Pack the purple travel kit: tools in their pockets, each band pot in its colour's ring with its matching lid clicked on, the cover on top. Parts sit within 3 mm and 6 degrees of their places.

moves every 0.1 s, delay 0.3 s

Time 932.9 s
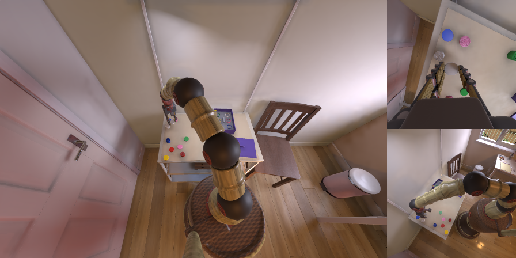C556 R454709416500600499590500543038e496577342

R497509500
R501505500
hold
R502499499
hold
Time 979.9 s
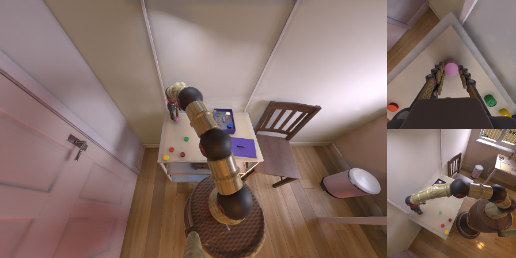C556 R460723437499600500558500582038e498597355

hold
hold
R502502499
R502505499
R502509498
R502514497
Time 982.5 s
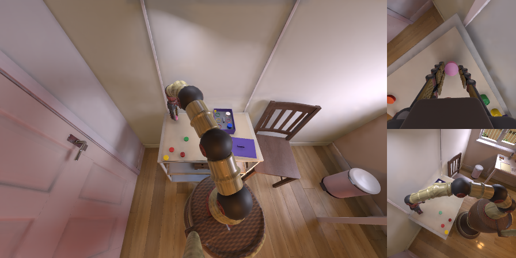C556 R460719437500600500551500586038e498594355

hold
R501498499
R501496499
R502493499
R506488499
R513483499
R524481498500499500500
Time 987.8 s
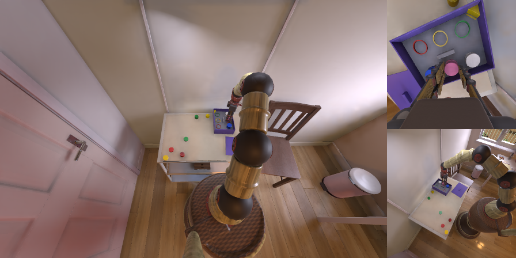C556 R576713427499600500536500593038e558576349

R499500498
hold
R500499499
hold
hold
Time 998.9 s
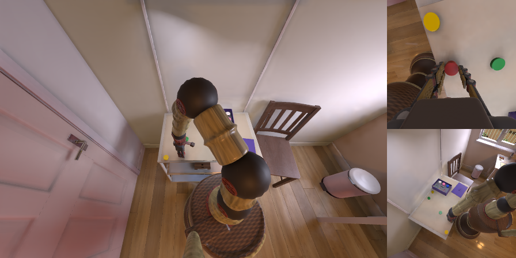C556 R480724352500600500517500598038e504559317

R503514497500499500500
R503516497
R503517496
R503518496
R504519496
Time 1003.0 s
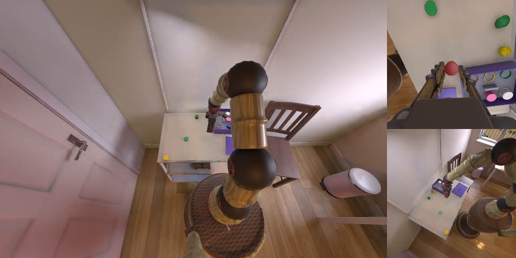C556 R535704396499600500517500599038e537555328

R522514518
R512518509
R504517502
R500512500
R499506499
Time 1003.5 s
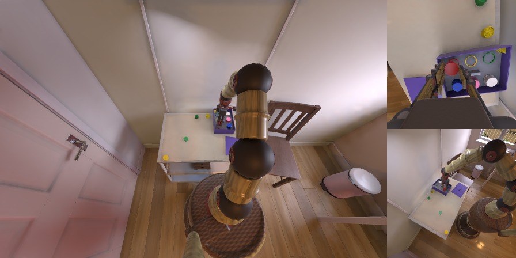C556 R553706411499600500517501599038e546562337

hold
hold
hold
hold
hold
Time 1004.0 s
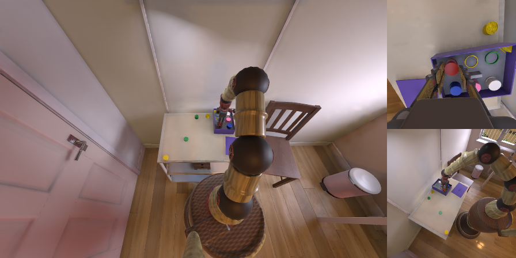C556 R554712412500600500517500599038e547566341

R498499499
hold
R498498498
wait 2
R500498499
hold
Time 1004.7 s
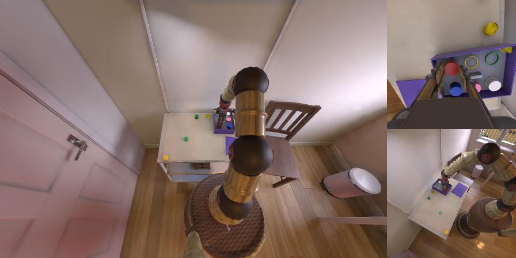C556 R554712412500600500517500599038e546566341

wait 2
R500500499
R500501499
R500502499500501500500
R499503498
R499503498
R499503498
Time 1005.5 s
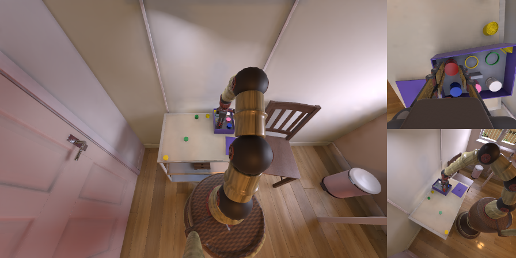C556 R554713412500600500517500599038e547566341

R500502499
hold
hold
hold
R500499498500500500510
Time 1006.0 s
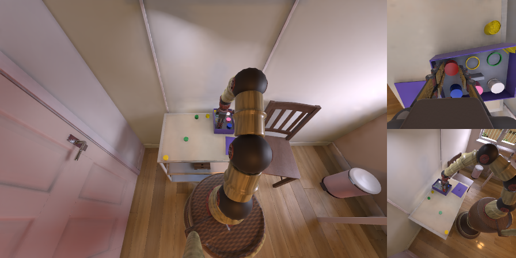C556 R554715412500600500517500598038e547568342

R499499498500500500506
hold
hold
R500499499
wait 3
R499493499
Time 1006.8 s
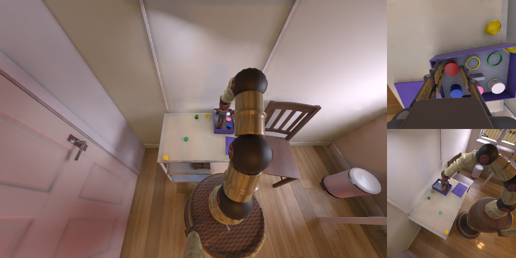C556 R554715412500600500517500598045e547568342

R498487498
R493480497
R486477494501500500505
R474480490
R462487484
R453496482
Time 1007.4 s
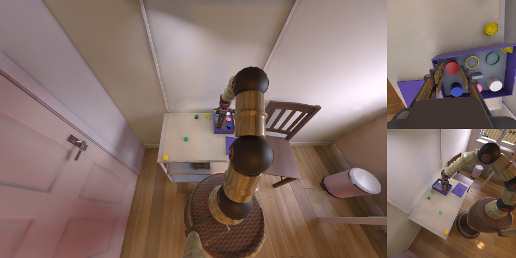C556 R553711411500600500517500598045e546565340

R450502481
R449507479
R449508480
R449508480
R449508480
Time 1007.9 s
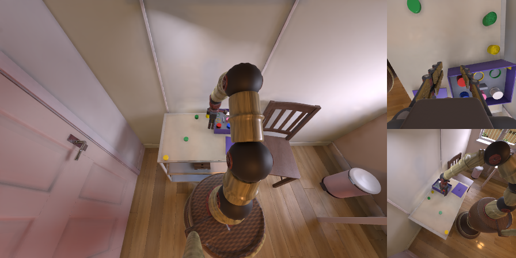C556 R533707404500600501517499598050e536559334

R449508480499500501500
R450508480
R454507482
R459508484
R468510487
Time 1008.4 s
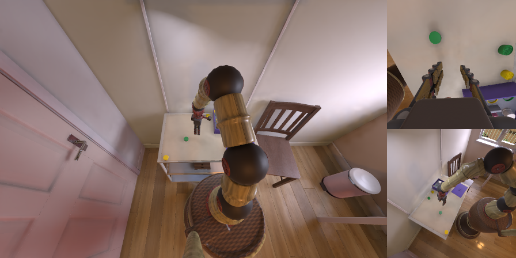C556 R506712394501600501518499598050e522560331

R477511490
R488511495
R496509498
R501506499
R502502499
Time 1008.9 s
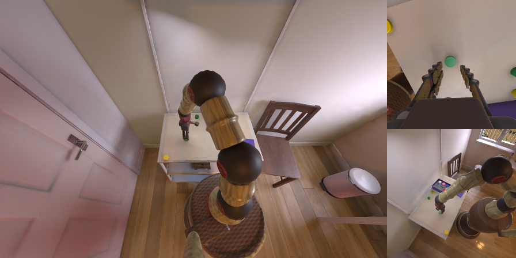C556 R486717387501600500518500598050e511563330

R501499500
hold
hold
hold
hold
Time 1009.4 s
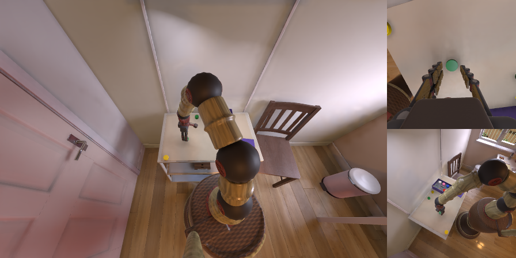C556 R485720386500600500518500598050e509565332

hold
R503499500
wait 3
R501503499
R502509499
R502513500
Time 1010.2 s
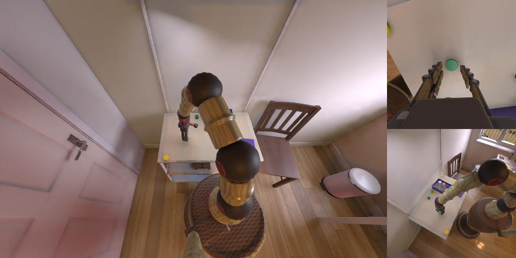C556 R485721386500600500518500598050e509565332

R501514501500500500460
R501511499500500500460
R501507498500500500460
R501502499
R501500499500500501460
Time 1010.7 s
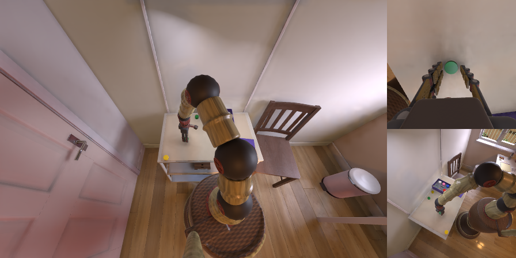C556 R486727387500600500518500598050e508569335

R501499500500500501490
R501499500500500500490
R501499500501499500490
hold
R501499499500500500500
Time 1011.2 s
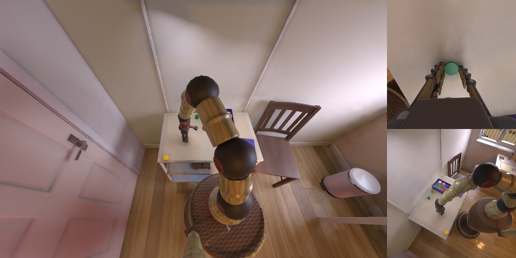C556 R485728387500600500518500598039e508570336

hold
hold
hold
R502496499
R502492501
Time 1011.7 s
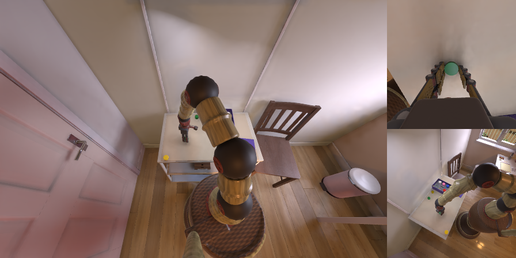C556 R485728387500600500517500599038e508570335

R504487508
R508484517
R512484528
R516486538
R519488543
R519488547
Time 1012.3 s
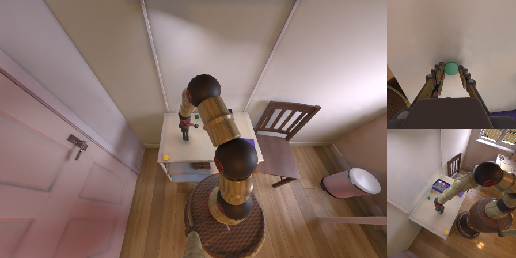C556 R487724390500600500517500599038e510568335

R520488548
R520487548
R520487547
R520488546
R519489543
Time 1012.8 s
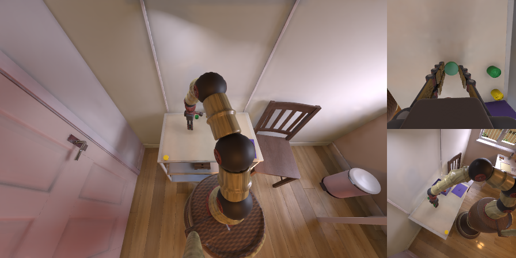C556 R496718413500600499517501599038e516573344

R516491539
R513496532
R510501524
R506505513
R502506504
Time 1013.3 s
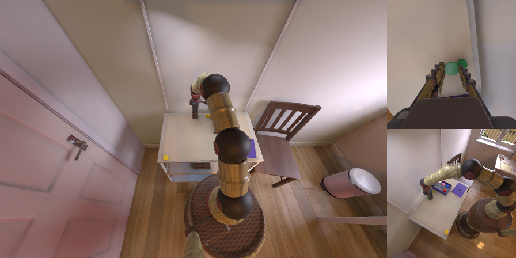C556 R505713435500600499517501599038e522581354

R500505498501500499500
R499501498
R499499499
hold
hold
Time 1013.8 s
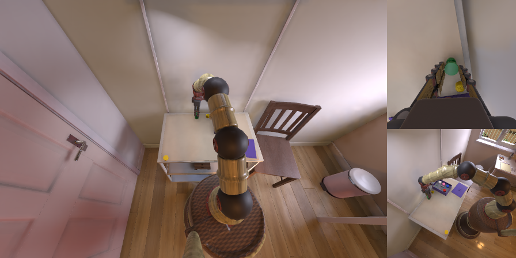C556 R509716443500600500517500599038e523587357

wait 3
R499498498
hold
R499498498
hold
hold
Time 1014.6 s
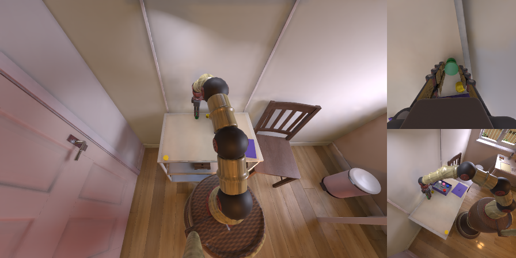C556 R508716443501600500517500599038e523587358

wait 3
R500503499
R500508500
R500511499
R500509499
R500507499500501500500
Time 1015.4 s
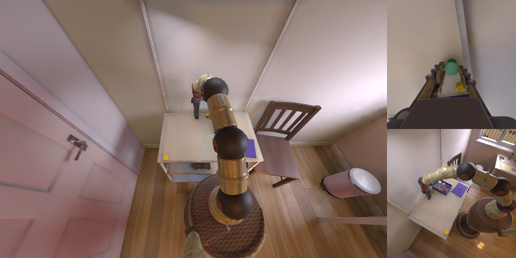C556 R508717443501600500517500599038e523587358

R500504499500503500500
R500502499501507500500
R500501498501510500500
R500500498500511500500
R500500499500510500500
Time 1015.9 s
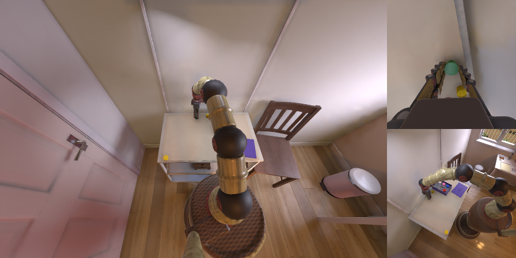C556 R508722444501600500520500598038e522591359

R500500500500507500500
hold
hold
hold
R500501498
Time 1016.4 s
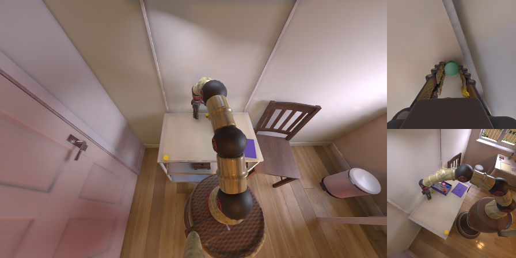C556 R508723444501600500536500593038e522591359

R501504498
R501508497
R501513496
R501517495
R501521495
R501523494
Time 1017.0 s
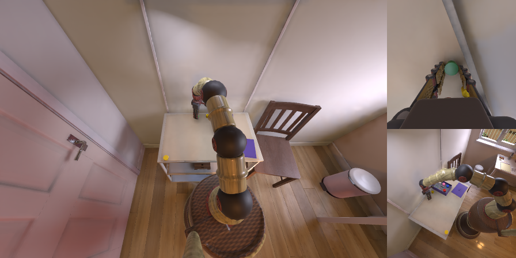C556 R508724444501600500536499593038e522592360

R501524494
hold
hold
R501520494
R501514495
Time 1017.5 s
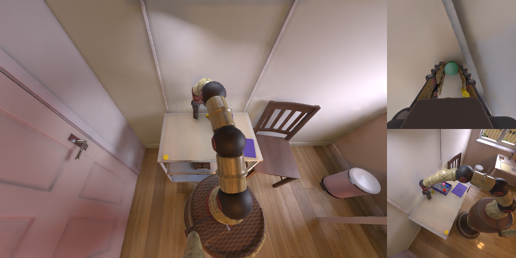C556 R508724446500600501536499593038e522594363

R501506497
R501498498
R501493498
R501489498
R501486497
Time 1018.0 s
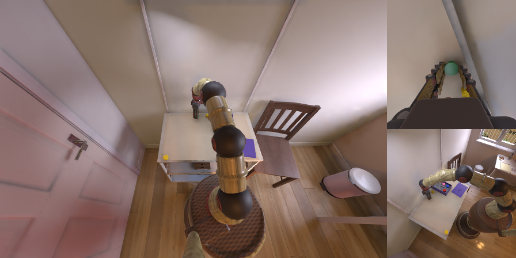C556 R508724445501600500536500593038e522593362

R500487497
R500490498
R500494500
R500497499
R500498499
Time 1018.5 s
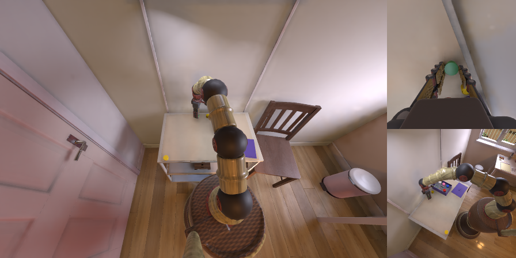C556 R508720443501600500536500593038e522589359

hold
hold
hold
R500494499
R502490499
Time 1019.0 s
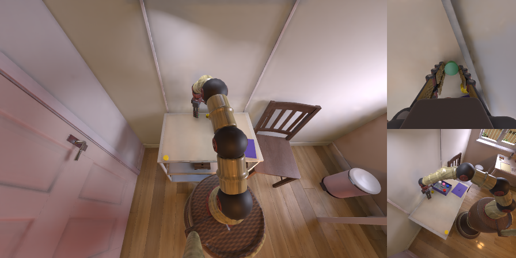C556 R508719443501600500536500593038e523589358

R507483499500499500500
R514478499500498500500
R526474500500497500500
R538476499500496500500
R547480499500495500500
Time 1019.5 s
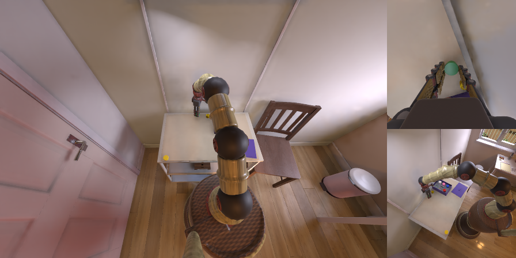C556 R509716443501600500535500594038e523586357

R552483500499495500500
R555486500499495500500
R554490500500495500500
R550497499500495499500
R543503499500496499500
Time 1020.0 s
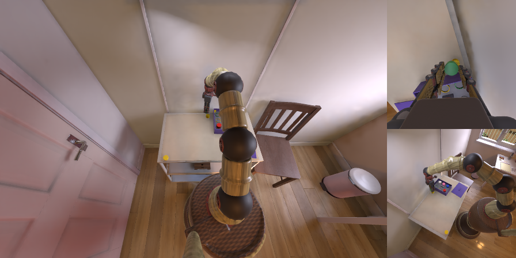C556 R529704444500600500528500596038e534579355

R530512499500497499500
R517518499501498499500
R506517499
R501511499
R500505499
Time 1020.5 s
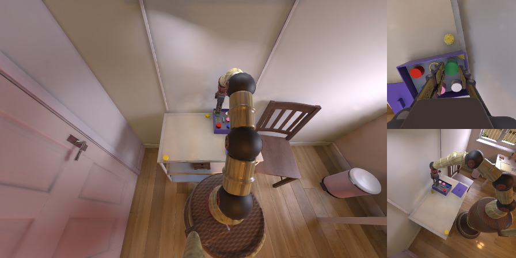C556 R554706444500600499520501598038e546580355

hold
hold
R500498498
hold
hold
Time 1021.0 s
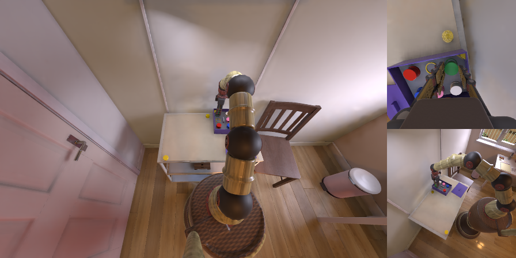C556 R555711444501600500519500598038e547584357

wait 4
R499499499
R499501499
R499503499
R499503498
R499503498
R499502498
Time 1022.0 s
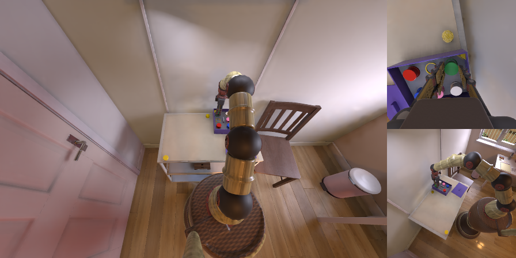C556 R555712444501600500519500598038e547584357

R500502499
hold
hold
hold
R499499498500500500510
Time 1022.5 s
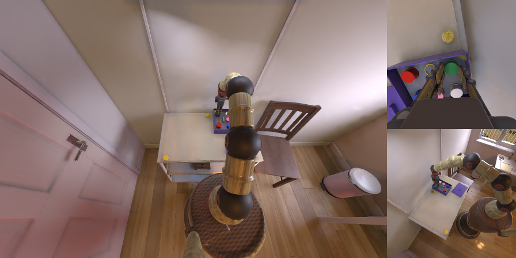C556 R555715444501600500519500598038e547585358

R499499498500500500506
hold
hold
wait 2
R500498499
hold
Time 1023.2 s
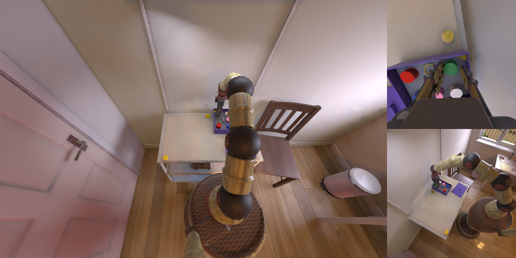C556 R555715444500600500519500598048e547586358

hold
hold
R499493499
R498487497
R494480493
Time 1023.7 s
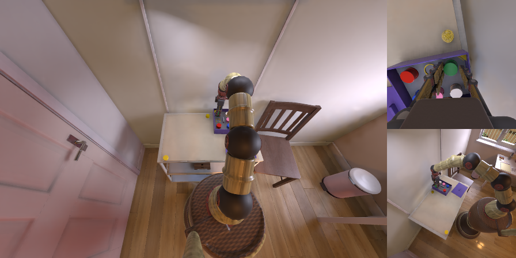C556 R555715444500600500519500598045e547586358

R488478487500501500505
R478480480500503500500
R469487472500503500500
R462495465500503500500
R460499462500504501500
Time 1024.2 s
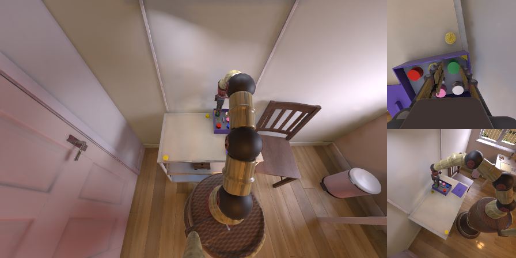C556 R554710442500600500519500598045e545580354

R460502461499504501500
R460502462499504501500
R459503462500503501500
R459502462500503501500
R459502461499504501500
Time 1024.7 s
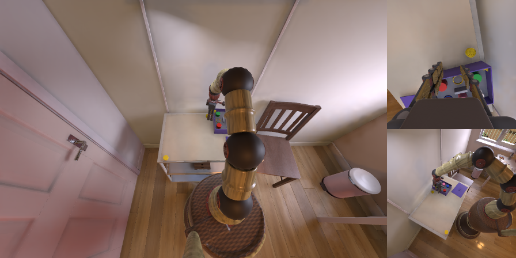C556 R534706425500600501526499596050e536568345

R459502461499504501500
R459503462500504501500
R459503462500503501500
R460502462499503501500
R460502462499504501500
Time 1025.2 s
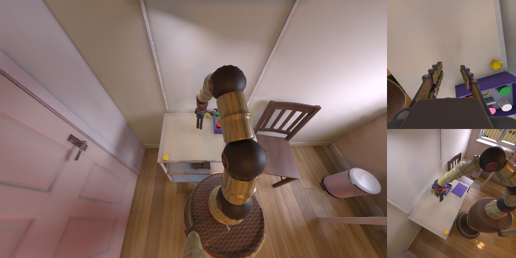C556 R512709405500600501533499594050e526562335

R460503462500504501500
R460503462500504501500
R460503462499504502500
R460502463499503502500
R460502463500503501500
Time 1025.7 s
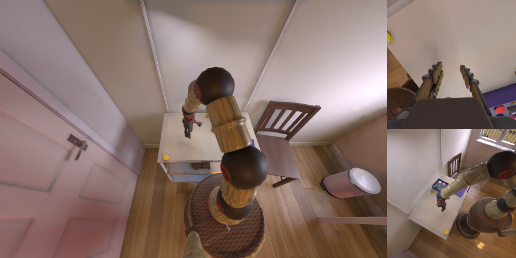C556 R491711385499600502539499592050e515558326

R461503462500504501500
R461503462499504501500
R461503463499503502500
R463503466499503502500
R468503469500503501500
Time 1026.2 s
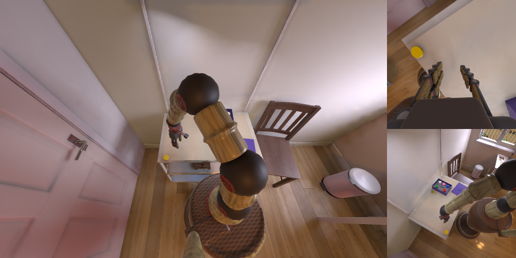C556 R469713365499600502546499589050e503557317

R474505476500502501500
R481508482499502501500
R490509491
R497509496
R500505499
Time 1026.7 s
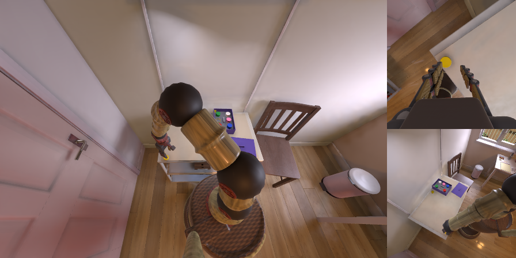C556 R451716349498600502551499586050e493558309

R501502500500500501500
hold
hold
hold
hold
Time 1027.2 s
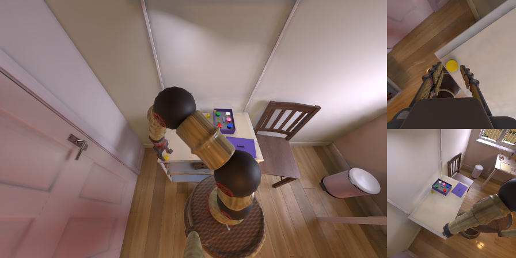C556 R448720346498600501552500586050e489561310

hold
R502499500
hold
R502498500
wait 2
R501504499
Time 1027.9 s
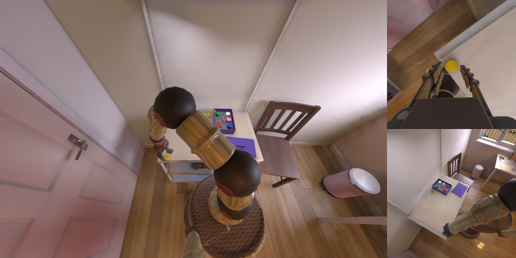C556 R448720346497600501552500586050e489561310

R502509499
R502513499
R501513500500500500460
R501511499500500500460
R501508499501500501460
hold
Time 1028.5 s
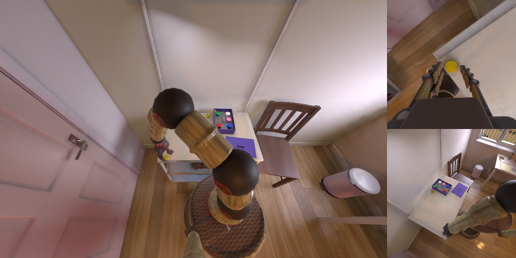C556 R449723346497600501552500586050e488563312

R502499499500500500460
R501498500500500500460
R501499500500500500490
R501499500500500500490
R501498499500500500490
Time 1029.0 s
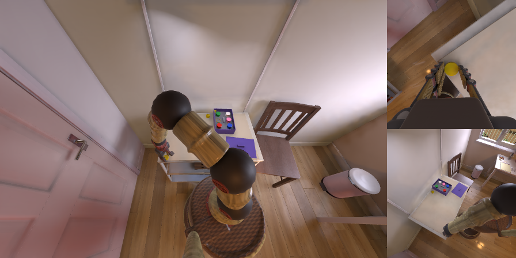C556 R449728346497600502552500586039e486566313

hold
hold
hold
hold
hold
